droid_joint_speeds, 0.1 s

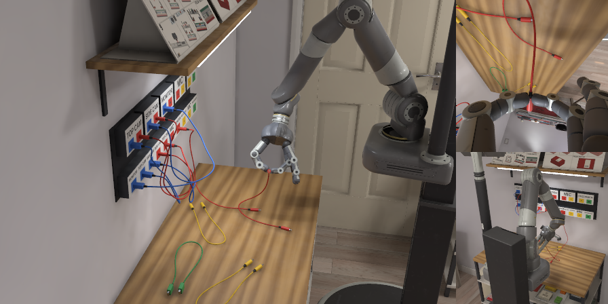R joints -32 28 -26 129 -92 -57 -52, 462 214 981, 0 57 -82, -97 -21 -15, 3, tips 0 -17 156, 30 95 176, 0 9 159, -30 95 177. Torso joints 825. Base. Camera -7 1846 1852, 32 -85 -42, -93 -36 1

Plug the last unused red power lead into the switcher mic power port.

[0.35, 0.03, 0.19, -0.12, 0.38, -0.48, 1.25, 1.00, 0.000, 0.000, 0.000, 0.000, 0.000, 0.000, 0.000, 0.000, 0.000, 0.000, 0.000, 0.000, 0.000, 0.000, 0.000, 0.00]
